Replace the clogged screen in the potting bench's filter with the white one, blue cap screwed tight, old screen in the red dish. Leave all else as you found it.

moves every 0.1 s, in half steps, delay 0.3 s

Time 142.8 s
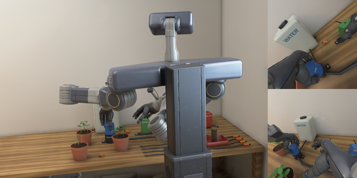C513 R496656756429569488483500599087t515496624i524598625m506597625r490540566l479539560e523639663 L457668763500600491505491401048t516485625i521422625m504421626r487428622l472426609e419598676

L500498498500574500500e513532515
L500498498500580500500t500475495
L500498498500586500500
L500498498498594500500t499477495i499515497
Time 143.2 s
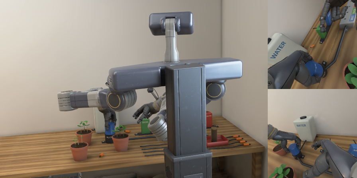C513 R496656756429569488483500599087t515496624i524598625m506597625r490540566l479539560e523639663 L457668763495600492451491414047t515485624i522423625m504422625r487428622l472426609e417605673

L498498498498604500500t499478496i499514498e565496579
L498498498498602498500t499479496
L500498498500588500500
L502498498500562500500t499480496i499514498
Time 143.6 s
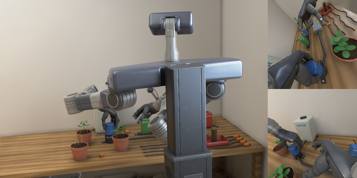C513 R496656756429569488483500599087t515496624i524598625m506597625r490540566l479539560e523639663 L456668762491600497407490465047t515485625i522423625m504422625r487428622l472426609e424610680

L502498498498530500500m500508498
hold
hold
L502498498500494500500t499484497i499511498m500507498
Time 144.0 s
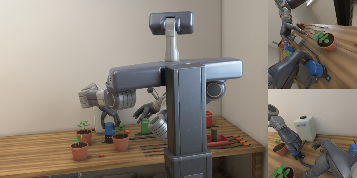C513 R496656756429569488483500599087t515496624i524598625m506597625r490540566l479539560e523639663 L456668762491600502403491521047t516485624i522423626m504422625r487428622l472426609e439607695

L502498500500488500500t500494500i500504500m500503500
L504498500500480500500t500501500i500499500m500499500r500499500l500499500
L504498500500470500500t501502500i500498500m500498500r500498500l500498500e473500479
L502498500500450500500t500503500i500497500m500497500r500496500l500496500
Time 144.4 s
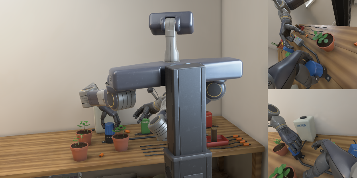C513 R496656756429569488483500599087t515496624i524598625m506597625r490540566l479539560e523639663 L456668762491600502403491521048t515485624i521422626m504421625r487428622l472426609e440607696

L502498500500428502500t500503500i500496500m500496500r500495500l500495500
L502498500500412500500t500506500i500493500m500495500r500488500l501491500e439510433
L504498498500404498500t500504500i499495500r500489500
L504498498500406500500i499498500
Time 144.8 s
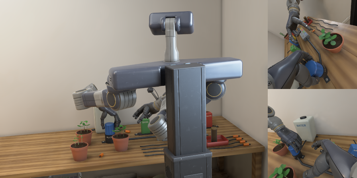C513 R496656756429569488483500599087t515496624i524598625m506597625r490540566l479539560e523639663 L456669763490600499401490490054t515488625i522419626m504419626r487425622l472423609e433608690

L506498500502414500500l500498500e470478465
L506496502502418500500l500498500
L504496502500422498500l500498500
L502498500500424498500l500498500
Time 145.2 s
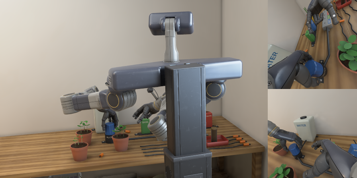C513 R496656756429569488483500599087t515496624i524598625m506597625r490540566l479539560e523639663 L456669763493600493431490428063t515492625i521414626m504414625r487414622l473415609e420609676

L500500500500424500500
L502498500500422500500
L502498500500420500500
L502498502500414500500
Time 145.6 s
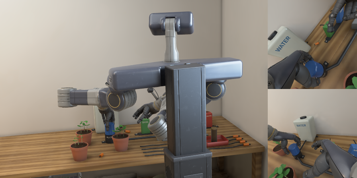C513 R496656756429569488483500599087t515496624i524598625m506597625r490540566l479539560e523639663 L456668763498600491483491402063t515493625i521414626m504414625r487414622l473412609e417601673

L500498502500402500500
L500498500500392500500e550504558
L498498498500386500500
L500498498500386502500e569512563
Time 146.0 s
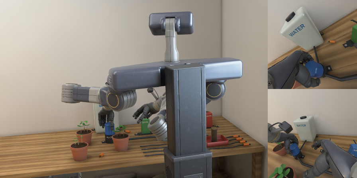C513 R496656756429569488483500599087t515496624i524598625m506597625r490540566l479539560e523639663 L456668763504600491545491411063t515493625i521414626m504414625r487414622l473412609e421597679

L500500496500386500500
L500498496500386500500e578520553
L502500494498388500500
L502500494498394500500
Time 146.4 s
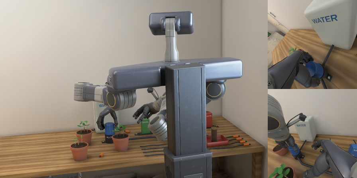C513 R496656756429569488483500599087t515496624i524598625m506597625r490540566l479539560e523639663 L455668764509600499597491476063t515493625i521414626m504414625r487414622l473412609e433599692

L502500494500408500500
L502500494500430500500
L500500494500464500500
hold
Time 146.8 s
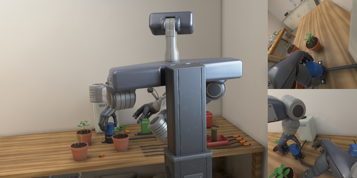C513 R496656756429569488483500599087t515496624i524598625m506597625r490540566l479539560e523639663 L455668764508600505582491556063t515493625i521414626m504414625r487414622l473412609e450604702

hold
hold
L502498498
Lt500495500i500504500m500506500r500506500l500505500
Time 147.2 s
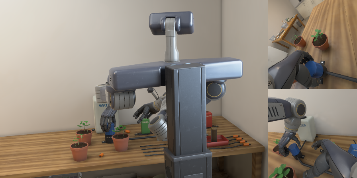C513 R496656756429569488483500599087t515496624i524598625m506597625r490540566l479539560e523639663 L455669763506600507567491574063t515493625i521414626m504414625r487414622l473412609e458605705

L502496498500506500500t500489500i500511500m500512500r500512500l500511500
L502496498500510500500t500489500i500511500m500512500r500512500l499511500
L500498498500512500500t500491500i500505500m500502500r500505500l499503500e496492500
L502500498500514500500t500490499i500505499m500504499r500503500l500503500
L502498498500522500500t502472493i500514497m501508497
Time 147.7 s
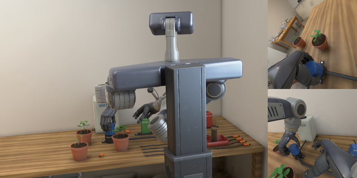C513 R496656756429569488483500599087t515496624i524598625m506597625r490540566l479539560e523639663 L455668763506600506569491572050t515487625i521421626m504421626r487422622l473420610e457605704

L502498498500538500500t503457485i499523494m501514496
L500498500502566500500t503456484i499524494m501515496
L500498500502590500500t503455483i499528493m501518495r500503500l500503500e437484473
L500498500500600500500t503456484
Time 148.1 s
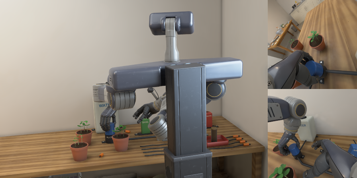C513 R496656756429569488483500599087t515496624i524598625m506597625r490540566l479539560e523639663 L455668763507600505579491560047t516484624i521422625m504421626r487427622l473425609e454604704

L500498500500600500500t503458485i499526494
L500498500500600500500t502461487i499523495m501516496e436480455
L502498500500602500500t501466490i499521496m501514497
L502498500500602500500t500470492i499519496m501513497e442488447
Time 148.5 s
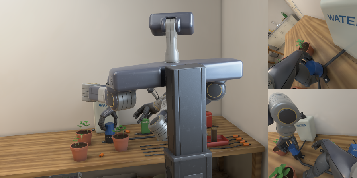C513 R496656756429569488483500599087t515496624i524598625m506597625r490540566l479539560e523640663 L456669764509600499600491497046t516483625i521422625m503422625r487429622l473427609e442601698

L502498500500600498500t500472493i499517497m501512497
L502498500500600498500t500474494i499516497e450498442
L502498498502598498500
L502498498502590500500t500472493i499517497e470506457
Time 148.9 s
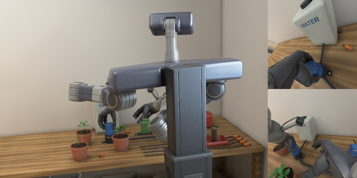C513 R496656756429569488483500599087t515496624i524598625m506597625r490540566l479539560e523640663 L456669763505600493569491428047t516484625i521422626m503422626r487430622l473428609e428598687

L502498498500578500500t500469492i499519496m501513497
L502498500500564500500t500465490i499521496m501514497
L502498500500554498500t501463488i499522495m501515496
L502498500500550498500
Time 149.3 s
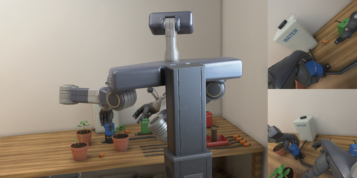C513 R496656756429569488483500599087t515496624i524598625m506597625r490540566l479539560e523639663 L457669763499600491505491401047t516484624i521422625m503422626r487430622l473428609e419598676

L502498498500550500500t499463489e504522502
L502498498500552500500t497464489
L504498498500548500500t496465490m502514497
L504498498500534500500t495467491i500520496m502513497
